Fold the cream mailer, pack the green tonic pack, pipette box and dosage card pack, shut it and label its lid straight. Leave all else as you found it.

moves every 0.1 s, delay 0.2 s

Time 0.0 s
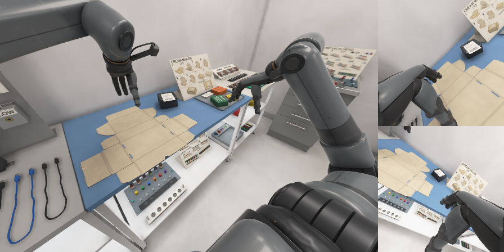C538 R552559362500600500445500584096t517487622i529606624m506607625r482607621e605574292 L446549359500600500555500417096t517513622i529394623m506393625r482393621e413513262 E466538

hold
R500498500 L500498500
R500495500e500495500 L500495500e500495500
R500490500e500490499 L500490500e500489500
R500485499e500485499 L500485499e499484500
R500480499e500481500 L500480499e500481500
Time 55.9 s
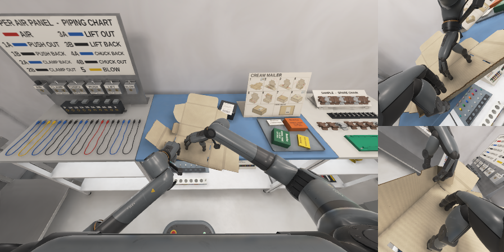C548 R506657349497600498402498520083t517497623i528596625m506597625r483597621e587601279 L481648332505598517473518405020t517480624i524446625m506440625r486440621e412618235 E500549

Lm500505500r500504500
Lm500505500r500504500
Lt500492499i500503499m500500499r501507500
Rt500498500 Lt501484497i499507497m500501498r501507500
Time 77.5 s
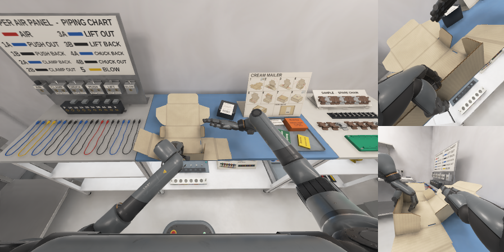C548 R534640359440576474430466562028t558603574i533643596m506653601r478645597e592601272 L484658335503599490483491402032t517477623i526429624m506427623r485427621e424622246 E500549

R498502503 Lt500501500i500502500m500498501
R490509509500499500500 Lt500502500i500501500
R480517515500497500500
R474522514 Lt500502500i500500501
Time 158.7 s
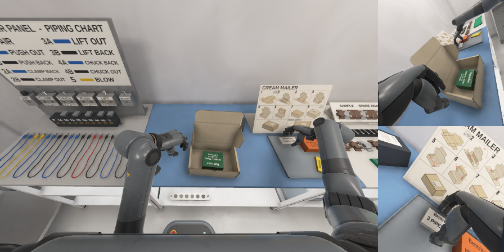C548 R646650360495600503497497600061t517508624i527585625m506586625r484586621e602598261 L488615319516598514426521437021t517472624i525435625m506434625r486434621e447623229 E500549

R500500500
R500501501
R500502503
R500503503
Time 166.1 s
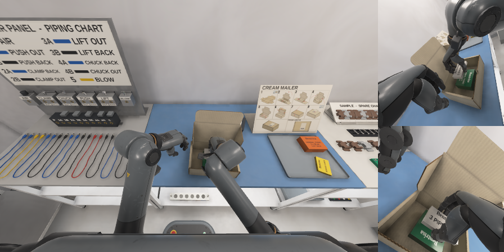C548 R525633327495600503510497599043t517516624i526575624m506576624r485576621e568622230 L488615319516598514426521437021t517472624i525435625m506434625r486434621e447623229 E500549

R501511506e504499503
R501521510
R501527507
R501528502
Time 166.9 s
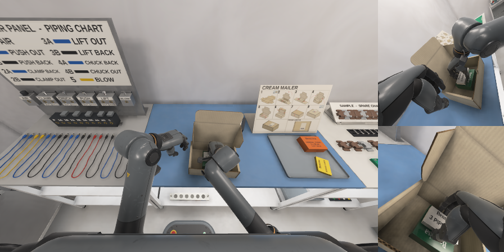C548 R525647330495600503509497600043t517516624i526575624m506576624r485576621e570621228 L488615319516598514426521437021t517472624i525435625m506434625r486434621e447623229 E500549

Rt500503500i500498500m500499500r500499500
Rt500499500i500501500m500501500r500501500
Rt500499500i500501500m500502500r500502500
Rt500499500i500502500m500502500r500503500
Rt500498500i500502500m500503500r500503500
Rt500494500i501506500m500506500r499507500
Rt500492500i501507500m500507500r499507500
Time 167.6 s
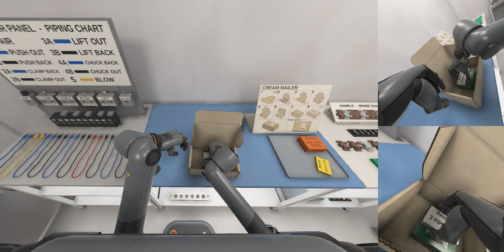C548 R526648330495600503510497600047t517514624i526577625m506578624r485578621e570621228 L488615319516598514426521437021t517472624i525435625m506434625r486434621e447623229 E500549

Rt500492500
Rt500494499
hold
hold
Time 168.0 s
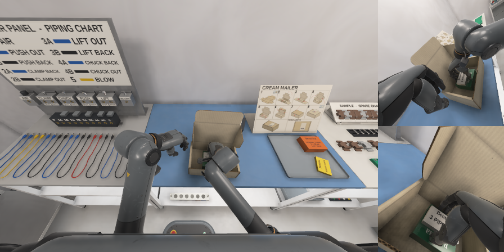C548 R526648330495600503510497600061t517507624i527584625m506585624r484585621e570621228 L488615319516598514426521437021t517472624i525435625m506434625r486434621e447623229 E500549

R500483499t500501500
R500466498499501499500t500500501i500503500m500503500r500503500
R501463492496504495500t500496501i501507500m500507500r499507500
R505470485493508491500
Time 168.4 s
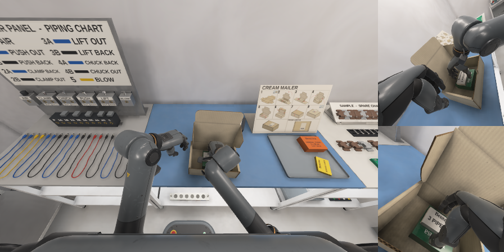C548 R526643330495600503510497599063t517506623i527585625m506585624r484585621e569622228 L488615319516598514425521437021t517472624i525435625m506434625r486434621e447623229 E500549

R515482478492511490500e494501509
R525492473493513489500
R533499472496514489500
R536502474499515490500e502497476
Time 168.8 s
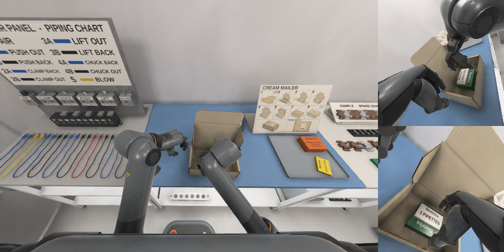C548 R533632320509599492526505596074t517501624i528591625m506592624r483592621e567622232 L488615319516598514426521437021t517472624i525435625m506434625r486434621e448623229 E500549

R535503478501516491500e491498470
R534502483502517491500e484498470
R535503488503517492500e490497477
R536503492504516493500
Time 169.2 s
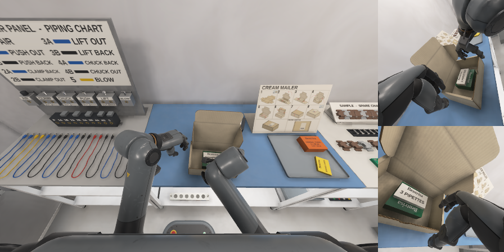C548 R548633310520597489549500587074t517501624i528591625m506592624r483592621e564621220 L488615319516598514426521437021t517472624i525435625m506434625r486434621e447623229 E500549

R538503494504517494500
R540503497505517496500
R543504499504517499500
R546504502504517501500
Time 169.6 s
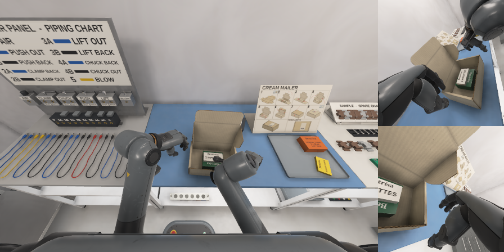C548 R565634308524597490569490572074t517501624i528591625m506592624r483592621e564620214 L487615319516598514425521437021t517472624i525435625m506434625r486434621e447623229 E500549

R548504504504517504500e507499503
R549504505504516507500e510500507
R550504506505515509500e504502510
R550503507505515509500e501504514
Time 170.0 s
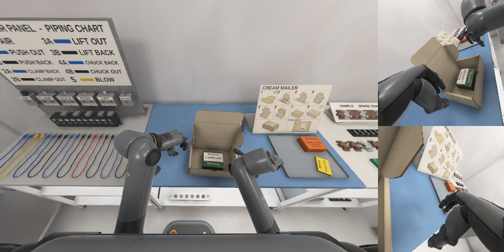C548 R583636309517598490584491554074t517501624i528591625m506592624r483592621e565620215 L488615319516598514426521437021t517472624i525435625m506434625r486434621e448623229 E500549

R549502507505516508500e508502517
R549501508505516506500e513501520
R551499508505517505500e512501524
R552498508504517503500e512500527
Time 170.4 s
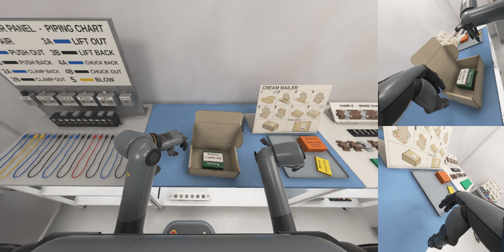C548 R604637311502600495595500532074t517501624i528591625m506592624r483592621e567621221 L488615319516598514426521437021t517472624i525435625m506434625r486434621e447623229 E500549

R552497508503517501500e514498529
R551498508503518500500e515497529
R550499509502518499500e517494530
R550500509502518498500e518492530
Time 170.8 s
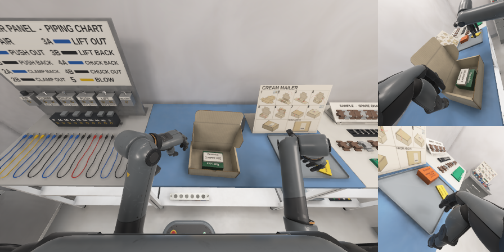C548 R627637315496600501600504506074t517501624i528591625m506592624r483592621e573621232 L488615319516598514426521437021t517472624i525435625m506434625r486434621e447623229 E500549

R551503510502518497500e518490529
R550507510502518497500e519488530
R550510510502517497500e519485530
R549512510501516496500e519482529
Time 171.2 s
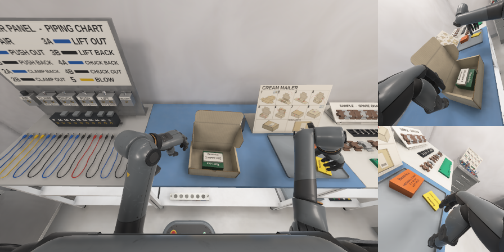C548 R649638319498600505598503478074t517501624i528591625m506592624r483592621e581617246 L488615319516598514426521437021t517472624i525435625m506434625r486434621e447623229 E500549

R547513507499513496500
R541515504498509497500
R524521502498505497500
R507525500
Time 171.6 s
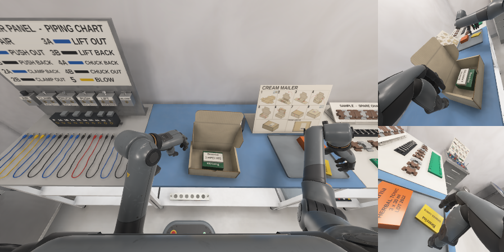C548 R671643322502600505590500457074t517501624i528591625m506592624r483592621e590610259 L488615319516598514426521437021t517472624i525435625m506434625r486434621e447623229 E500549

R500517500
hold
hold
hold
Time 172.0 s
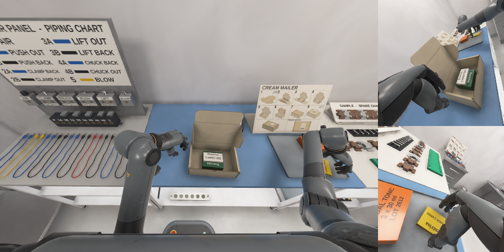C548 R675651322505600503589497455074t517501624i528591625m506592624r483592621e592607263 L488615319516598514426521437021t517472624i525435625m506434625r486434621e447623229 E500549

hold
R502501500
R504502500
R504503500
R502504500
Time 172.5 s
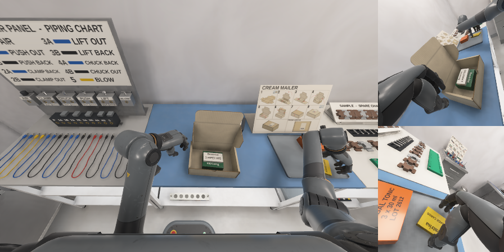C548 R675651322505600503589497455074t517501624i528591625m506592624r483592621e592607263 L488615319516598514425521437021t517472624i525435625m506434625r486434621e447623229 E500549

R500505500500501500500
R499505500
R499505500
R500505500
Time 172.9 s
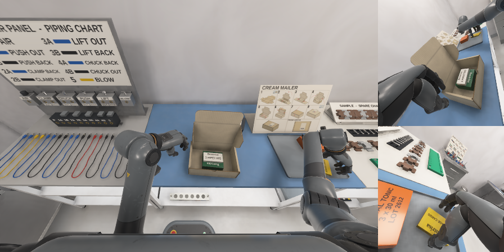C548 R676653322505600503589497454074t517501624i528591625m506592624r483592621e592606263 L488615319516598514425521437021t517472624i525435625m506434625r486434621e447623229 E500549

R500505500
R500504500
R500504500
R500505500
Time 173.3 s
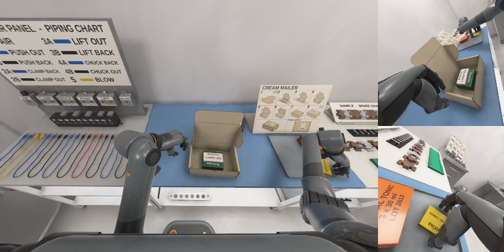C548 R676655322505600503589497454074t517501624i528591625m506592624r483592621e592606264 L488615319516598514426521437021t517472624i525435625m506434625r486434621e447623229 E500549

R500505500
R500500500
hold
hold
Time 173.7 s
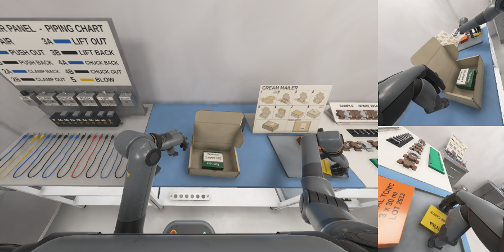C548 R677657323505600504589497454074t517501624i528591625m506592624r483592621e592606264 L488615319516598514426521437021t517472624i525435625m506434625r486434621e447623229 E500549

hold
hold
hold
Rt500501499i500497500m500498500r500499500
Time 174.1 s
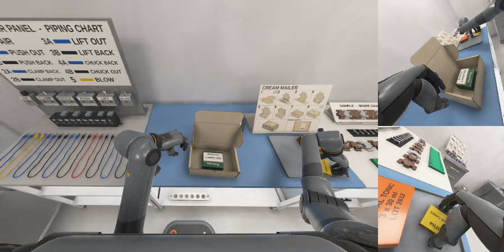C548 R676657323505600503589497454074t517501624i528591625m506592624r483592621e592606264 L488615319516598514426521437021t517472624i525435625m506434625r486434621e447623229 E500549

Rt500504500i499494500m500495500r500496500
Rt500505500m500495500
Rt500506500i499494500m500495500r500496500
Ri499495500m500495500r500496500
Rt500505500i500495500m500495500r500496500
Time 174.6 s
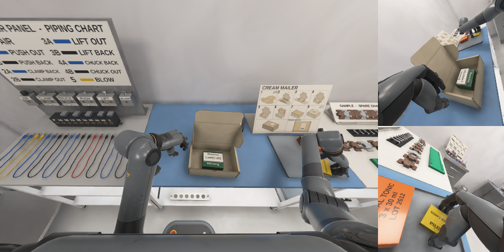C548 R676657323505600503589497454067t517503624i527586625m506588624r484589621e592606264 L488615319516598514425521437021t517472624i525435625m506434625r486434621e447623229 E500549

Rt500505500i500495500m500495500r500496500
Rt500505500i500495500m500495500r500495500
Rt500501500i500500501m500495500r500495500
Rt500502500i500499500m500500499r501493500
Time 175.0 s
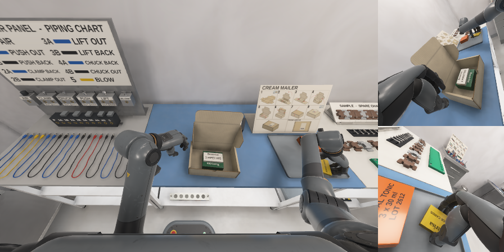C548 R676657323505600503589497454057t517508623i527581625m506582624r484584621e592606264 L488615319516598514426521437021t517472624i525435625m506434625r486434621e447623229 E500549

Rt500508500i500496500m500500499r501494500
Rt500513500i500494499m500499500r500499499
Rt500515499i500494499m500497500r500499499
Ri500494499m500496500
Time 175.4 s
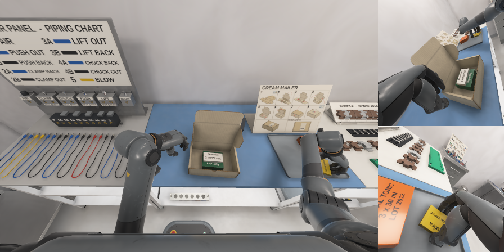C548 R676657323505600503589497454055t517508624i526579625m506580624r485579622e592606264 L488615319516598514426521437021t517472624i525435625m506434625r486434621e447623229 E500549

Rt501513499i499493499r500498500
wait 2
R500488500
R498475500500499500500
R487469501501494499500
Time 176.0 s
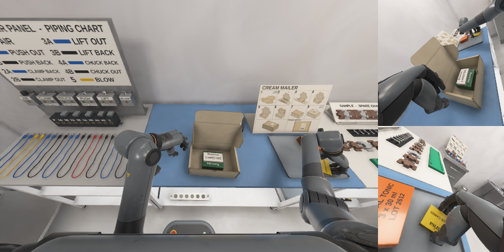C548 R676657323505600503589497454054t517510624i527579625m506580624r484580621e592606264 L488615319516598514426521437021t517472624i525435625m506434625r486434621e447623229 E500549

R474471501501488498500
R463474499501485499500
R456477498501483501500
R452483497500483502500
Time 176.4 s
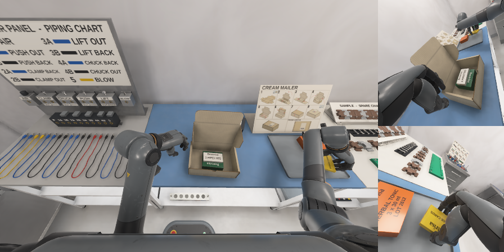C548 R671645323506600505593496463054t517510624i527579625m506580624r484580621e589610258 L487615319516598514425521437021t517472624i525435625m506434625r486434621e447623229 E500549

R450487497498483503500e485512475
R449490498497483504500e487509478
R449491498497483504500
R449493498496483503500
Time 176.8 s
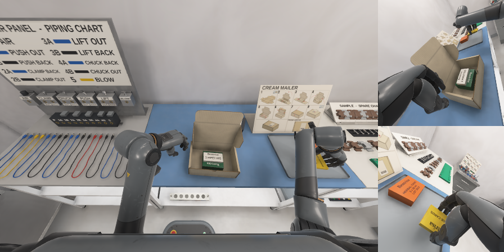C548 R650637322503600506599498487054t517510624i527579625m506580624r484580621e582617246 L488615319516598514425521437021t517472624i525435625m506434625r486434621e447623229 E500549

R449494497495482502500
R448494496495482500500e490504480
R448495494495483499500
R448496493494483497500
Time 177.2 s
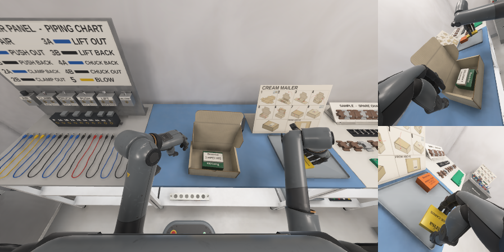C548 R627633321498600501599501514054t517510624i527579625m506580624r484580621e575620238 L488615319516598514425521437021t517472624i525435625m506434625r486434621e447623229 E500549

R447497491494483495500
R448497489495484494500e496499479
R447498487495485493500e499498480
R447499487495485493500e499498482
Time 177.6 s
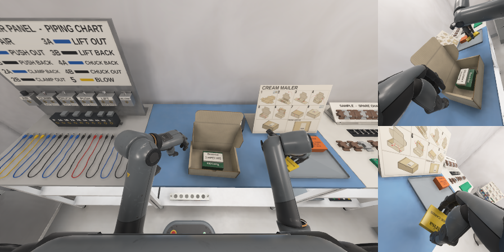C548 R605631317505600493592498539054t517510624i527579625m506580624r484580621e571621229 L488615319516598514425521437021t517472624i525435625m506434625r486434621e447623229 E500549

R448500487496485493500e489499484
R448501489496485495500e482501486
R446502491496484498500
R448502495496484501500
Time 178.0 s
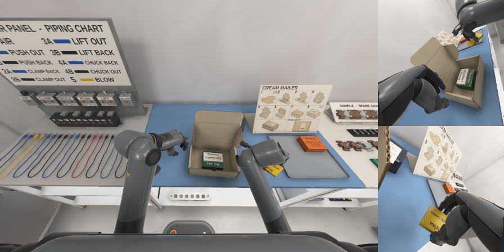C548 R582630311518598489581491559054t517510624i527579625m506580624r484580621e569620220 L488615319516598514425521437021t517472624i525435625m506434625r486434621e447623229 E500549

R450503498496483503500
R454503503496484506500
R457503506496484508500
R461502510497484508500e499503515
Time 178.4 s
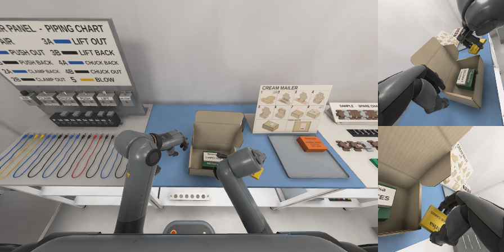C548 R560631309522597489564494577054t517510624i527579625m506580624r484580621e565621218 L488615319516598514425521437021t517472624i525435625m506434625r486434621e447623229 E500549

R464501513498484508500e504503518
R468500515499484508500e501503517
R471499517501483508500
R474498520504484508500
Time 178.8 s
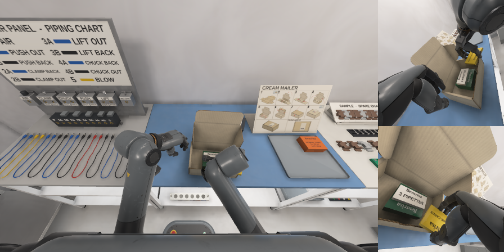C548 R542632313514598489543504590054t517510624i527579625m506580624r484580621e563622224 L488615319516598514426521437021t517472624i525435625m506434625r486434621e447623229 E500549

R478499521506485508500
R484503521507486509500
R489507519507489510500
R495506512505494507500
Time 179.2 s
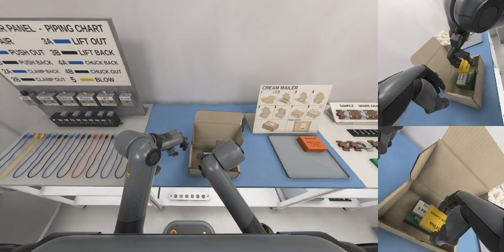C548 R530631321505600496519503598054t517510624i527579625m506580624r484580621e563623229 L488615319516598514426521437021t517472624i525435625m506434625r486434621e447623229 E500549

R499502504
R501500500501500501500
hold
R500500500
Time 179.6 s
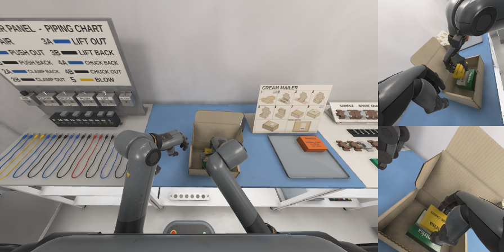C548 R527633327495600503508498600054t517510624i527579625m506580624r484580621e565622228 L488615319516598514425521437021t517472624i525435625m506434625r486434621e447623229 E500549

R500502501
R501509506
R502516510
R501519508
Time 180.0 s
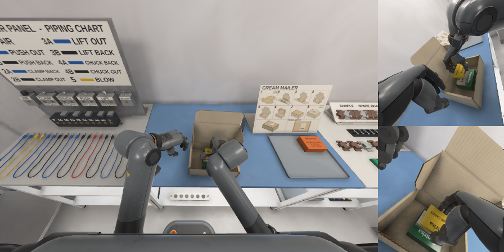C548 R527634327495600503508497600054t517510624i527579625m506580624r484580621e565622228 L488615319516598514426521437021t517472624i525435625m506434625r486434621e447623229 E500549

R500519503
R500516500
R500512499
R500506499
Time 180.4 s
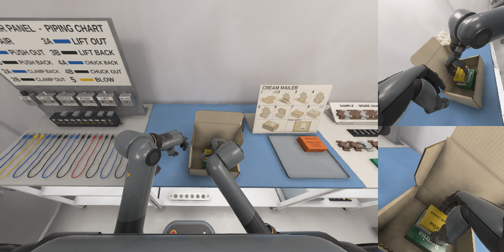C548 R527641330495600503509498600054t517510624i527579625m506580624r484580621e566622228 L488615319516598514426521437021t517472624i525435625m506434625r486434621e447623229 E500549

Rt500510500i500495500m500497499r500499500
Rt500503500i500498500m500499500
Rt500499500i500501500m500501500r500501500
Rt500499500i500501500r500502500
Rt500499500i500502500m500502500r500502500
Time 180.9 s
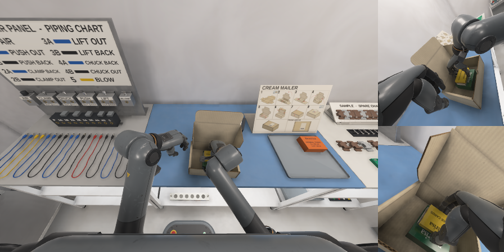C548 R527644330495600503509497600055t517509624i527580625m506580624r484580621e566622226 L488615319516598514426521437021t517472624i525435625m506434625r486434621e447623229 E500549

Rt500498500i500502500m500503500r500503500
Rt500495500i501507500m500507500r499507500
Ri501507500m500507500r499507500
R500500500t500498500
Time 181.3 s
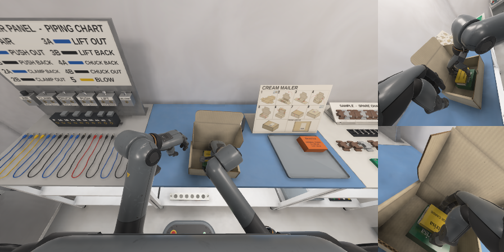C548 R527645330495600503509498600060t517507624i527582625m506583624r484583621e566622226 L488615319516598514426521437021t517472624i525435625m506434625r486434621e447623229 E500549

hold
Ri500501500
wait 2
R500486499
R500473499
